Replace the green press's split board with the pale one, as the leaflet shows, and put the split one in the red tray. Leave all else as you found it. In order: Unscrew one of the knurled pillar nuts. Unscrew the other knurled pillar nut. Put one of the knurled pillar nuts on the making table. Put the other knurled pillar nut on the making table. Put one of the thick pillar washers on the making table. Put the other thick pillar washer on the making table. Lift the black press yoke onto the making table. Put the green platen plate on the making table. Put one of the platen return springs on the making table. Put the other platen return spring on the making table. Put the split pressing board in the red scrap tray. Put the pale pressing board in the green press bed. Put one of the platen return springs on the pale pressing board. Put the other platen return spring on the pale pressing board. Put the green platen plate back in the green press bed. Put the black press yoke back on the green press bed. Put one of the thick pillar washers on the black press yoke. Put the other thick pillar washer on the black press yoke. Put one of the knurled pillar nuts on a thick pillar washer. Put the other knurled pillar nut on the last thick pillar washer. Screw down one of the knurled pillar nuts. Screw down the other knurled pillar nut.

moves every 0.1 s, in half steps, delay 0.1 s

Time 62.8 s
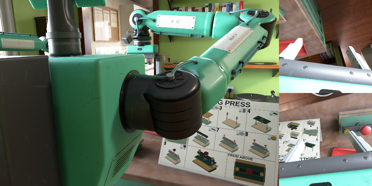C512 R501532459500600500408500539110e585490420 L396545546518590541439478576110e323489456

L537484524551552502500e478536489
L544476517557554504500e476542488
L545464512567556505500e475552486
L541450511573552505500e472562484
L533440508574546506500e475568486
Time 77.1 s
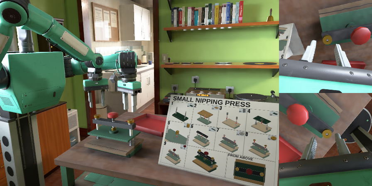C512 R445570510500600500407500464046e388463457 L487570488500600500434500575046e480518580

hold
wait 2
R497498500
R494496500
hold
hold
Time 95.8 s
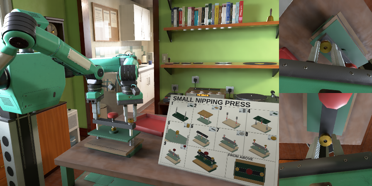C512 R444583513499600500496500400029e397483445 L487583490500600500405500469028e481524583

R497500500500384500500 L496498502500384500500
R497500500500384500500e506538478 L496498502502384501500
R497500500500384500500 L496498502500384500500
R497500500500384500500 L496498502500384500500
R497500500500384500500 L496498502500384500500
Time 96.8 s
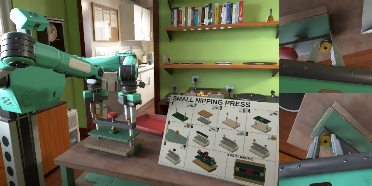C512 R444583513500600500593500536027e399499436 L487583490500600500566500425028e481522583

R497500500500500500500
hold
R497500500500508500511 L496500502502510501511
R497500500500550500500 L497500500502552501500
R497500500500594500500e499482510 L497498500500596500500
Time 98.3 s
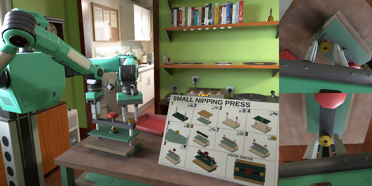C512 R444584513500600500467500406038e397482446 L487583490500600500400500499039e481525582

R499496502500616500500 L499498502500616500500
R497498500500598500486e497468534 L497498500500600500486e498498496
R497498500500516500500 L497498500500518500500
R497498500500430500500 L498498499498430499500
R497498500500390500500 L497498500500390500500
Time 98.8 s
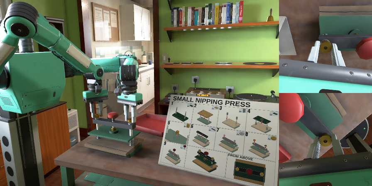C512 R444583513500600500419500441028e396474453 L487583490500600500417500556028e481525583

R499498502500380500500 L497498500500382500500
R499498502500382500495 L497498500500384500495
R499498502501384498500e505542467 L497498500500384500500
R499500502503382500500 L497498500500382500500
R499500502502382501500 L497498500500382500500
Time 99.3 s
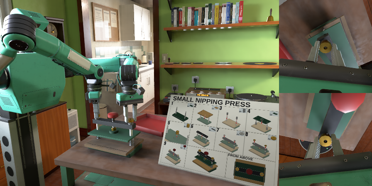C512 R444583513500600500529500404027e398487442 L487583490500600500420499440028e481524583

R499500502500382500500e506538478 L497498500501382498500
R499500502500384500500 L497498500500384500500
R497500500500384500500 L497498500500384500500e498490496
R497500500500382500500 L497498500500384500500
R497500500500382500500 L497498500500382500500
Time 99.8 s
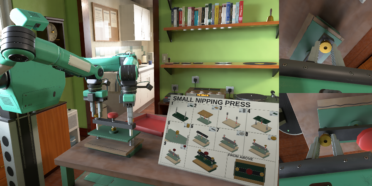C512 R444583513500600500597500474027e398494438 L487583490500600500509500400028e481523583

R497500500500402500511e502526489 L497498500500400500511
R497500500500482500500 L497498500500482500500
R497500500502570501500e501486508 L497498500500570500500
R499498502500610500500 L499498502500610500500
R499498502500616500500 L499498502500616500500
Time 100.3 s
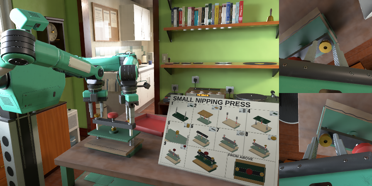C512 R444583513500600500599500488038e399497437 L487583490500600500523500403038e481522583

R496498502500616500500e498476514 L497498500500616500500
R497496500500616500500 L496498499500616500500
R497498500501616498500 L497498500498616499500
R497498500501614498500e497470519 L499498502498616499500
R497498500500616500500 L499498502500618500500
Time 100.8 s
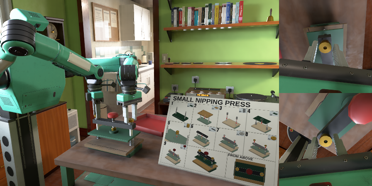C512 R444583513500600500533500406038e398490441 L487583490500600500423500436038e481524583

R499498502500618500500e498464530 L497498500500618500500
R499498502500616500500 L497498500500616500500
R497496500500616500500 L497498500500616500500
R497498500500614500500 L497498500500614500500
R497498500500598500486e497468534 L497498500500598500486
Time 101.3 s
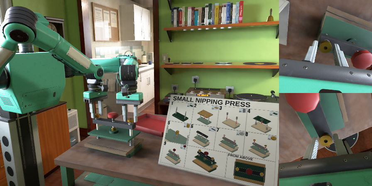C512 R444583513500600500429500430038e396479449 L487583490500600500409500542038e481525583

R497498500500518500500 L497498500500518500500
R497496500500428500500 L497498500500430500500e498494499
R497496500500388500500 L497498500500388500500
R497498500500382500494e510544464 L497498500500382500500
R499498502500382500500 L497498500500382500494
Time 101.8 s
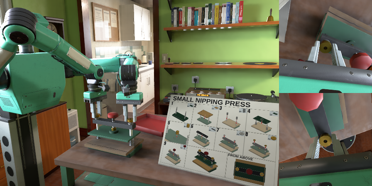C512 R444583513500600500453500412029e396480448 L487583490500600500401500514029e481524583

R499498502500382500500 L497498500500382500500
R499498502501382498500 L497498500500382500500
R499498502501386498500e504540474 L497498500500384500500
R499498502500384500500 L497498500500382500500
R499498502500382500500 L497498500500384500500
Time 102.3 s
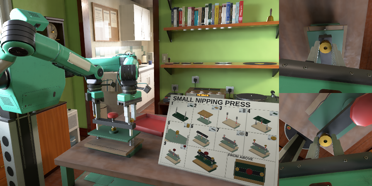C512 R444583513500600500559500419029e398490441 L487583490500600500445500417029e481523583

R499498502500382500500e503534481 L497498500500384500500
R499498502500384500500 L497498500500382500500
R499498502500384500500 L497498500500384500500
R497498503502390501500e504528490 L497498500500390500500
R497498503502434501500 L496498499500434500500
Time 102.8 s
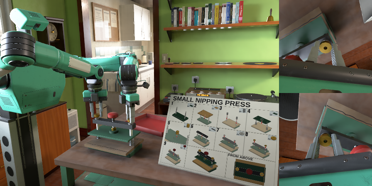C512 R444583513500600500598500518029e399499436 L487583490500600500550500413029e481523583

R496498502500478500500 L496498499500478500500
hold
hold
R496498502500550500510 L497498500500550500510
R497498500500600500509 L497498500500600500509
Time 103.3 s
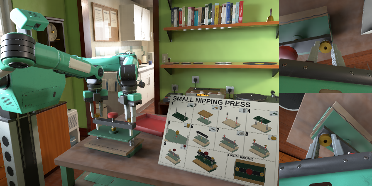C512 R444583513500600500595500532029e399500436 L487583490500600500562500422030e481522583

R499498502500616500500e500476513 L497498500500618500500
R499498502501616498500 L497498500500618500500
R497498500501618498500e497472513 L499498502500618500500
R497500500502618501500 L499498502500616500500
R497498500502616501500 L499498502500614500500
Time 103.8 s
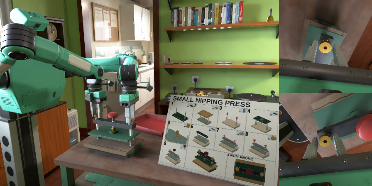C512 R444583513500600500570500429038e398493439 L487583490500600500457500410038e481524583

R497496500500614500500e497468521 L497498500500616500500e498500496
R497498500500616500500 L497498500500618500500
R497498503500616500500 L497496500498616499500
R497498500500616500500e498464530 L497498500500616500500
R497498500500616500500 L499498502500616500500
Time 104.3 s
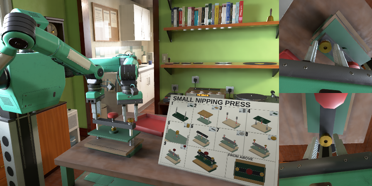C512 R444583513500600500467500406038e397484445 L487583490500600500400500499038e481524583

R497498500500618500500 L497498500500618500500
R497498500500602500486 L497498500500602500486
R497498500500516500500 L497498500500516500500
R497498500498428499500 L497498500500428500500
R498498499500390500500 L497500500500390500500
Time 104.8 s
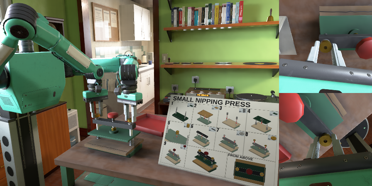C512 R444583513500600500420500441029e396476451 L487583490500600500417500555029e481525583

R498498499500382500495 L497500500500382500500
R498498499500384500500e506542471 L497500500500384500494e498494496
R499498502500384500500 L497500500500384500500
R499498502501382498500 L497500500500382500500
R497498500501382498500 L497500500500382500500
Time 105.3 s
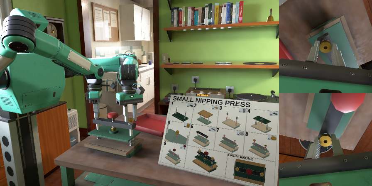C512 R444583513500600500530500404027e398489441 L487583490500600500420500440029e481524583

R497500500500384500500e504534480 L497500500500384500500
R497500500500384500500 L497500500500382500500
R497500500500386500500 L497500500500384500500
R497500500500384500500e503532487 L497500500500384500500
R497500500500384500500 L497500500500384500500
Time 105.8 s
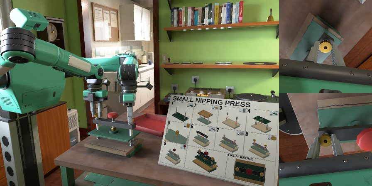C512 R444583513500600500596500473027e398496437 L487583490500600500508500400029e481523583

R497500500500390500500 L497498500500390500500
R498496499500434500500 L497496500500434500500
R498494499500476500500 L497494500
hold
L497494500500500500500
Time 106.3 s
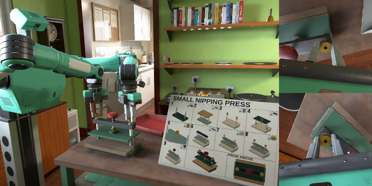C512 R444582513500600500593500537027e399501435 L487582490500600500566500425029e481522583

hold
hold
R497488500 L497490500
R497478500 L497480500500502500500
R494468498500502500500 L497468497500508500500e497478492
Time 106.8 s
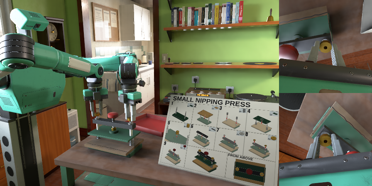C512 R444581513500600500593500536027e398500435 L487581490500600500566500425029e481522583

R494464492500506500500 L494462492500520500500e496480486
R487472481500512500500 L487470484500542500500e496494478
R484486470500518500500 L483486474500564500500e493502468
R480500462500524500500 L481500467500580500500e492506464
R480510459500526500500 L480510465501588498500
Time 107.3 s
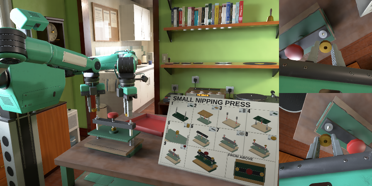C512 R441575506500600500597500523027e392496430 L484575484499600500524500403029e479519577

R477526459500526500500e477506472 L479526463498594499500
R477542459499526502500e480514472 L479540463498594499500
R479556460500526500500e482526472 L480554465498594499500
R477566459500526500500e485530474 L480566465500594500500
R478566458500526500500 L480566465500594500500
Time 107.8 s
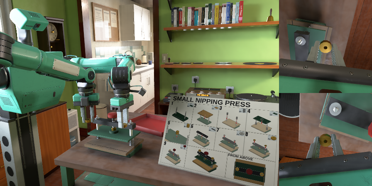C512 R435588495500600500600500498027e386500422 L479588474500600500438500421029e477526567

R478562458498526499500 L479564466498592499500
R477558459498526499500 L479556466498592499500
R477552462500526500500 L479548466500592500500
R479546463500526500500 L479544466500592500500
R480542462500524500500 L481544467499588502500
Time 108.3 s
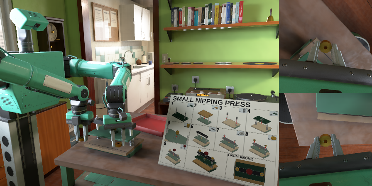C512 R430604483500600500596500473027e381508415 L474604464500600501400500498029e472535556

R484544470500520500500 L484544476499570502500
R489546480500514500500e495526490 L490544484498550499500
R492546491497506500500e509524502 L495544493498526499500
R497542500e511526502 L497542500
R500532503e512522505 L497532503500502500500
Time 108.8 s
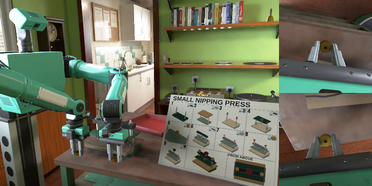C512 R427616478500600500593500462027e379514412 L471616459500600500407500537029e468541551

R500518503 L500518503
R497508503 L499508502
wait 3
R499498502
hold
hold
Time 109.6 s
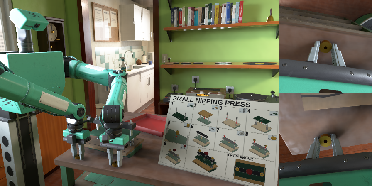C512 R428619477500600500593500462027e381517413 L471620459500600500407500538029e467544550

hold
R500498503500500500513 L497500503500500500511
hold
hold
hold
R497494503 L500490503
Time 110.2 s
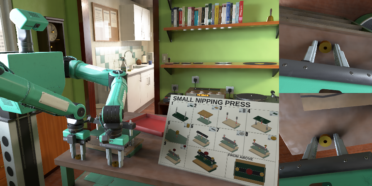C512 R428619478500600500593500462040e381517413 L471620459500600501407500538040e467544550

R497480503 L500476503
R501458508500502500500 L501456508
R507432522 L507432519500502500500
R515416537500502500500 L515414534
R524410555500504500500e524452531 L523408549500504500500
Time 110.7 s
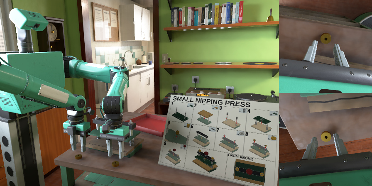C512 R429608480500600500592500461040e380512413 L473608462500600500408500539040e469539553

R529410567500506500500e533450542 L528408559499506502500
R531406569500506500500e532452543 L530406560
R529406567500504500500e530456545 L527408560500504500500
R529410567500504500500e532460549 L527410560501506498500
R531430569500506500500e535470551 L527430560502506501500
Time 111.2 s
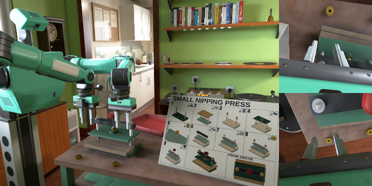C512 R437583498500600500590500457040e387498424 L480583477500600499410500543040e477525569

R531460569500506500500e541484554 L528458559502506501500
R526488559500504500497 L525488553500504500497
R517506538 L515506534500502500500
R507512519 L505512515
L500506503
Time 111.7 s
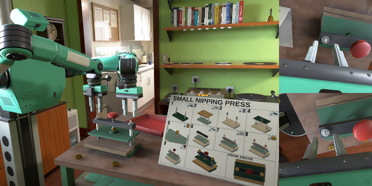C512 R444577513500600499589500454037e396493437 L487577490500600499411500546037e481521583

L497500500
hold
hold
hold
hold
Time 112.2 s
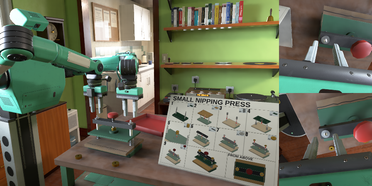C512 R444577513500600500589500454037e397494437 L487577490500600500411500546037e481522583

R497500500
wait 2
R497508500 L497508500
R496518499 L497520500
R496530499 L497532500
R497538497 L498536499
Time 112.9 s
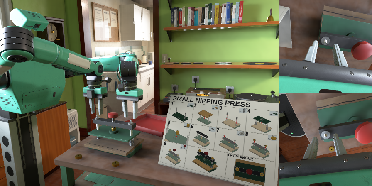C512 R444581513500600500589500454037e398496437 L487581490500600500411500546037e481524583

R497532500 L498528499
R497518500 L497518500
R497510500
L497502500500498500500
R497508500502500501482 L500502500500498500482
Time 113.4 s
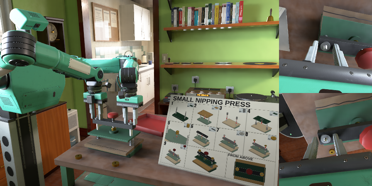C512 R443586512501600499589499454038e399498437 L487586490500600500411500546037e481526583

hold
hold
R497510500
hold
R497510500500500500495 L499502502500500500495
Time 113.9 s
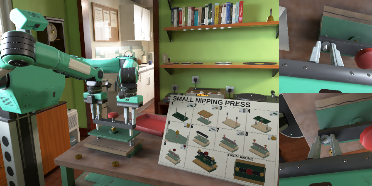C512 R444585513500600500589500454023e399499437 L487586490500600500411500546023e481526583

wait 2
R497504500 L497496500
R497496500 L497488500
R497480500 L498474499
R496464499 L498462499
R482464493 L496464486
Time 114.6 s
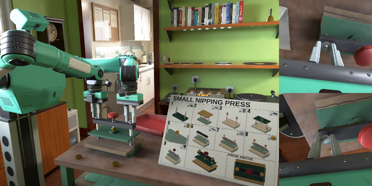C512 R444583512500600500589500454023e399498437 L487583490500600500411500545023e481525583

R469480484e479484482 L498478469
R454512474e477496472 L499512449
R444542467e478514465 L500544436
R444570467e485532466 L501572435500502500500
R445586469e492542472 L500588439
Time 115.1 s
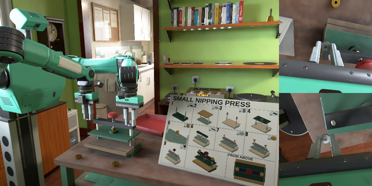C512 R433586506500600500589500454023e393495431 L487586478499600500411499546023e478525572

R445592471 L500594442
R447586473 L502590443
R453578478 L499580452
R465568483 L499572465
R481556491e507534498 L499560483
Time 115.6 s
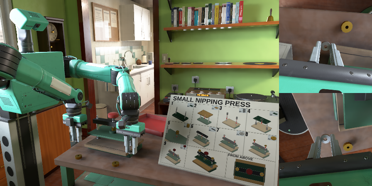C512 R420610498500600500589500454023e391507423 L488610463499600501411499546023e470539554

R493546499 L498546496
R497532503 L500532503
R499520504 L499520504
R499508502 L497508503
hold
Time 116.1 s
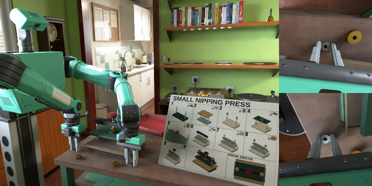C512 R418620498500600500589500454023e393515423 L488620461500600500411500546023e467545550

hold
R499502502500500500511 L499500502500500500511
hold
hold
hold
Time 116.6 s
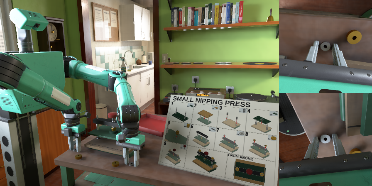C512 R418620498500600500589500454034e392515423 L488620461500600500411500546034e467545550

R502492501 L499490502
R502474501500502500500 L500472503500502500500
R505448507501514498505 L499440510499514502505
R513428516504532495500e484460494 L497410521495532503500
R523418525505550494507e487456500 L499390531492550506508
R536414531508570494500e492456506 L502384544492570509500
